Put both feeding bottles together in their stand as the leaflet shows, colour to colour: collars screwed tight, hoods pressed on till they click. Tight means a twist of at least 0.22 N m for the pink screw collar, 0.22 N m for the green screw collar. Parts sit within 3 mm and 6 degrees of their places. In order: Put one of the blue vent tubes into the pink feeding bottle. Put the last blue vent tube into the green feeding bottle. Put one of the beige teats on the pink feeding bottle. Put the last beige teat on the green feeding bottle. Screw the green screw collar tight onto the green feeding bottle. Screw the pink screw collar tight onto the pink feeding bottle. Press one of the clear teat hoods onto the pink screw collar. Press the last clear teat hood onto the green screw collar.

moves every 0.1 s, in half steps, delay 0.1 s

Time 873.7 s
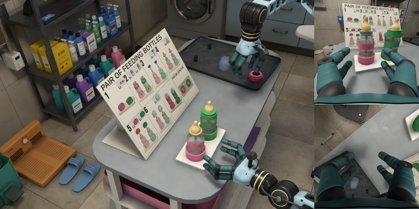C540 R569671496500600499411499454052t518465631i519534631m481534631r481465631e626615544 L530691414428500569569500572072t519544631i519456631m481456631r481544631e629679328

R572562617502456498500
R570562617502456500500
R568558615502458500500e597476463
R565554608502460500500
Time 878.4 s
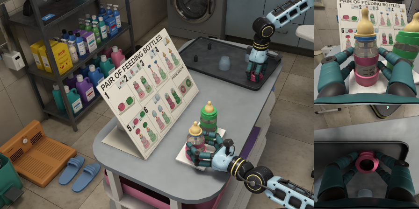C540 R590703533500600500441500420036t519474630i519527631m481527631r481473631e656608537 L517691426427500569569500573048t519531631i519467631m481467631r481532631e615680340

R474420459500468500500
R452422425500444500500e469506513
R432430397500424500500e437520528
R422436386500414500500e407530533 L500498498
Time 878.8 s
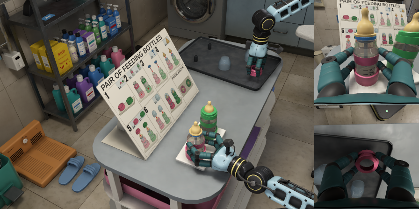C540 R587692527500600500453500412036t519474630i519527631m481527631r481473631e656607537 L517691426427500568568500573048t519531631i519466631m481467631r481532631e615680340

R418440381500410500500
R419442379500410500500
R419442377498410500500
R419442377498408500500
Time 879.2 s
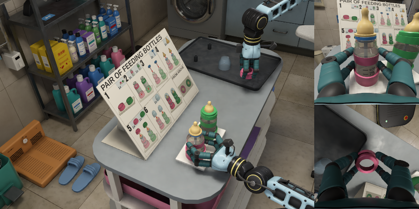C540 R573682508500600501502501400036t519474630i519527631m481527631r481473631e639612543 L517691426427500568568500573048t519531631i519466631m481467631r481532631e615680340

R419442375498408500500
R419440375500408500500e334524472
R419442377500410502500e336514452
R419440377500410502500
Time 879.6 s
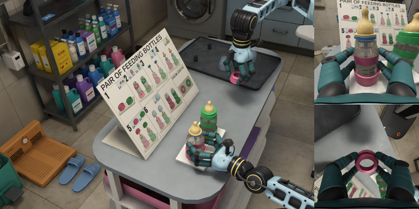C540 R559673488501600501552500415036t519474630i519527631m481527631r481473631e612618542 L516691426427500568568500573048t519531631i519466631m481467631r481532631e615680340

R421442377500410502500
R421444377500410502500
R419456375498408502500
R418470373498406502500
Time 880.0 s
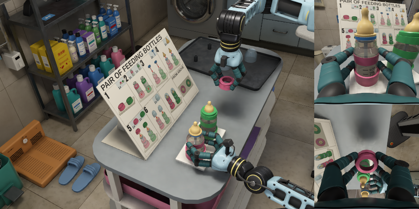C540 R544663468501600501588500453036t519474630i519527631m481527631r481473631e587619530 L516691426427500568568500573048t519531631i519466631m481467631r481532631e616680340

R416484372498404502500e402490382
R416494370500404502500
R417502375499408504500
R422506382497414504500
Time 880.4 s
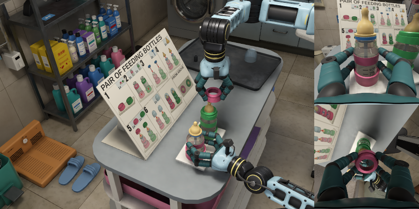C540 R530659447502600501600498506036t519474630i519527631m481527631r481473631e569617511 L516691426427500568568500573048t519531631i519467631m481467631r481532631e616680340

R435506402497426504500
R450506425497442504500
R469504454499466504500
R485502479499484504500
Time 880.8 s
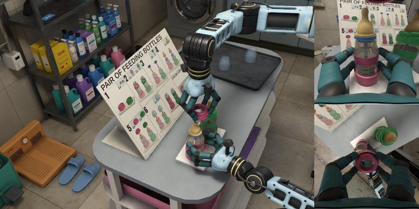C540 R518660430502600500587498550036t519474630i519527631m481527631r481473631e561617491 L516691426427500568568500573048t519531631i519467631m481467631r481532631e616680340

R497500495
hold
hold
hold
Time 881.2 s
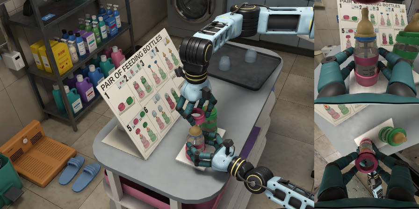C540 R516660427501600500583499556036t519474630i519527631m481527631r481473631e560617488 L517691426427500569569500573048t519531631i519467631m481467631r481532631e616680340

hold
hold
Rt499519494i501468486m501468486r501531487
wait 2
R502522500
R502544500
R502560498
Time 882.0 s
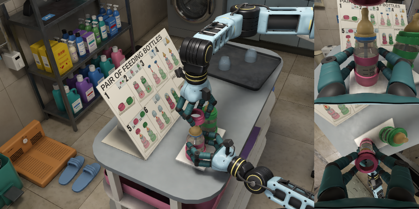C540 R516662427500600500583500556036t519474630i519526631m481527631r481473631e560617488 L517691426427500569569500573048t519531631i519467631m481467631r481532631e616680340

R502564498
R502556498
R502548498e502516500
R502534498
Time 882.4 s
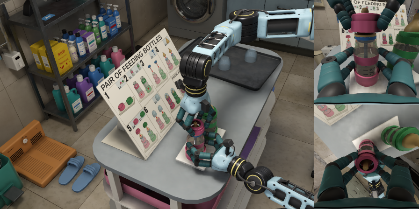C540 R515673427500600500583500556036t519474630i519526631m481527631r481473631e560622488 L517691426427500569569500573048t519531631i519467631m481467631r481532631e616680340

R502524500
R502514500
hold
hold
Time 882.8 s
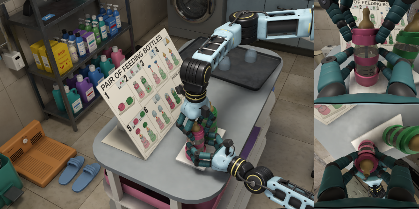C540 R516677427500600500583500556036t519474630i519526631m481527631r481473631e560623489 L516691426427500568568500573048t519531631i519467631m481467631r481532631e616680340

R502502500500532502500
R502502500500568502500
R502502500500606502500
R500502500500630500500e500502498
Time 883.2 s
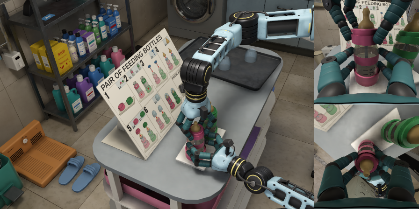C540 R516677427500600500593500536036t519474630i519526631m481527631r481473631e561624489 L517691426427500569569500573048t519531631i519467631m481467631r481532631e616680340

R502502500500644500500
R502502500500652500500
R502502500500654500500
R502502500500654500500
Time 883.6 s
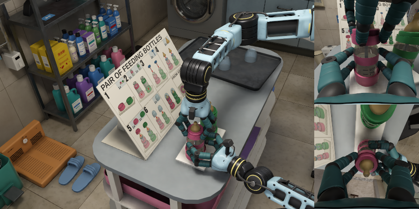C540 R516677427500600500590500456036t519474630i519526631m481527631r481473631e561624489 L516691426427500569569500573048t519531631i519467631m481467631r481532631e616680340

R502502500500652500500
R502502500500652500500e501508496
R502502500500654500500
R502502500500654500500i501468487m501468487r501531488
